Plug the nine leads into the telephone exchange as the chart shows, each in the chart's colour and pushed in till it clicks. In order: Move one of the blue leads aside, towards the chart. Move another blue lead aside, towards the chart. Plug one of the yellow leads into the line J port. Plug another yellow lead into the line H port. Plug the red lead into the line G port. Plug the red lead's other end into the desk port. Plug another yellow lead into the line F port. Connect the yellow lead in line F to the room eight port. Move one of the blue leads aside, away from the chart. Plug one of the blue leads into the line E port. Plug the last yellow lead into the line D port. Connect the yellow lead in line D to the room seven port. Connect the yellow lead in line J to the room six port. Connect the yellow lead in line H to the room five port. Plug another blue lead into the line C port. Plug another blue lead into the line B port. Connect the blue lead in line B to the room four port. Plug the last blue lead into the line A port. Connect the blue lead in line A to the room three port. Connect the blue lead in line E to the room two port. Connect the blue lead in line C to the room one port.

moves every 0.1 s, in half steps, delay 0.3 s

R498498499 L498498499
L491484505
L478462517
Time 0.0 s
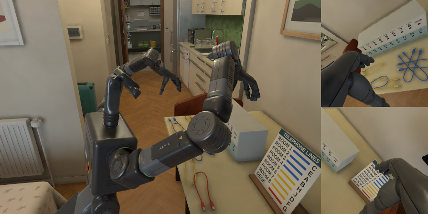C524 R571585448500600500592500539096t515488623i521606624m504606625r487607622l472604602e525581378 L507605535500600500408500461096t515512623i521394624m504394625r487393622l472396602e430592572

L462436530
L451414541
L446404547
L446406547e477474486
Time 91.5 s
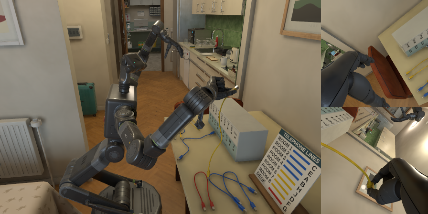C524 R561574444596505527473500596000t516536624i516557626m506545563r490543556l478542551e473625416 L517575631500600500401500490096t515512623i521394624m504394625r487393622l472396602e458584668

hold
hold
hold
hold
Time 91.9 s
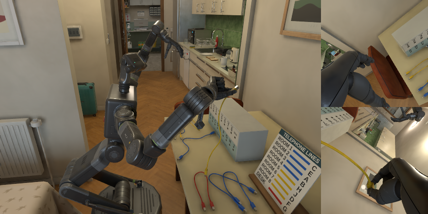C524 R561574444596505527473500596000t516536624i516557626m506545563r490543556l478542551e473625416 L517575631500600500401500490096t515512623i521394624m504394625r487393622l472396602e458584668

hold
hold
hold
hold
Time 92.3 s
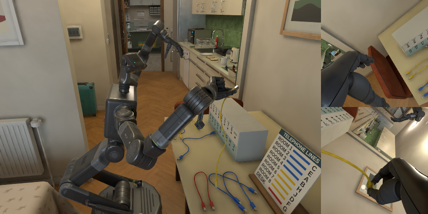C524 R561574444596505527473500596000t516536624i516557626m506545563r490543556l478542551e473625416 L517575631500600500401500490096t515512623i521394624m504394625r487393622l472396602e458584668

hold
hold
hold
R509498475495506498500e504490500
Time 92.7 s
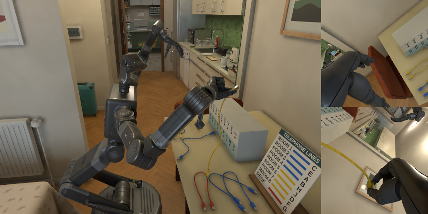C524 R561574444596505527473500596000t516536624i516557626m506545563r490543556l478542551e473625416 L517575631500600500401500490096t515512623i521394624m504394625r487393622l472396602e458584668

R521498441488512499500t503528487
R533498410483522498500
R540508397478530496500
R535542413472534499500
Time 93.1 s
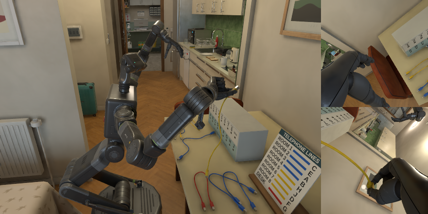C524 R562574442597505525475501597000t516536624i516557626m506545563r490543556l478542551e473625416 L517575631500600500401500490096t515512623i521394624m504394625r487393622l472396602e458584668

R525580446469536505500
R509604495463538515500
R497610545460534524500
R489600585456528524500
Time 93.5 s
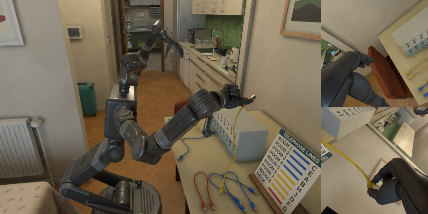C524 R570578422600506506494517598000t515536624i516557626m506545563r490543556l478542551e477622417 L517575631500600500401500490096t515512623i521394624m504394625r487393622l472396602e458584668

R488584609455522522500
R488572620455518517500
R488570622457516517500e550502512
R488570620454514516500e574498524
